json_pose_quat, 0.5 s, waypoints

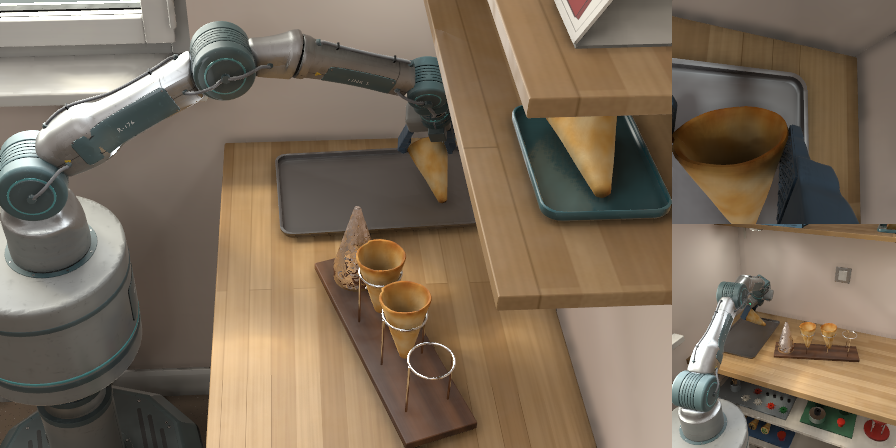R 841 -2 85, 36 33 -87, 87 -45 19, 81. Base. Camera 149 -1480 1291, 22 72 -66, 96 -29 0
{"arm": {"position": [0.841, -0.002, 0.085], "rotation": [0.041, -0.815, -0.521, -0.249], "gripper": 0.081}, "base": [0.000, 0.000, 0.000]}

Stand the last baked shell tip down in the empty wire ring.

{"arm": {"position": [0.840, 0.002, 0.125], "rotation": [0.254, -0.769, -0.431, -0.397], "gripper": 0.080}}
